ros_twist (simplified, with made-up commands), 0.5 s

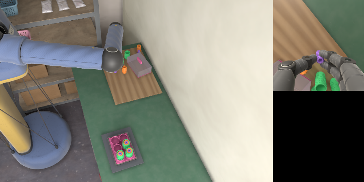R 730 -105 957, 0 0 -100, -67 74 0, 4, tips 0 -14 176, 15 10 178, -15 15 178. Camera 335 -1280 2363, 26 53 -81, 92 -38 5

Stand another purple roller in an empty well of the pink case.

twist: {linear: {x: -0.072, y: -0.223, z: 0.012}, angular: {x: 0.00, y: 0.00, z: 0.00}}
gripper: {position: 0.000}
thumb: {thumb_x: 0.000, thumb_y: 0.004, thumb_z: -0.002}
index: {index_x: 0.000, index_y: -0.002, index_z: -0.001}
middle: {middle_x: 0.000, middle_y: -0.005, middle_z: -0.003}
